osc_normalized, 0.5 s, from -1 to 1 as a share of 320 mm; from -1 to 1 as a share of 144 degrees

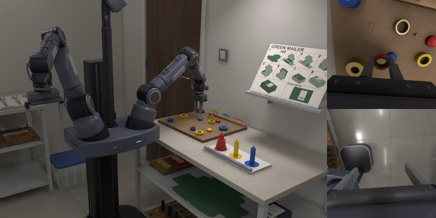R 281 -428 327, 0 0 -100, 0 -100 0, 110. L -68 694 82, 0 0 -100, 99 12 0, 32. Base. Camera 1526 -768 754, -77 56 -30, 59 81 1

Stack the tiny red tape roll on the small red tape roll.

[0.001, -0.001, -0.001, 0.000, 0.000, 0.000, -1.00, 0.375, -0.189, 0.054, 0.003, 0.003, -0.053, 0.59, 0.000, 0.000, 0.000]
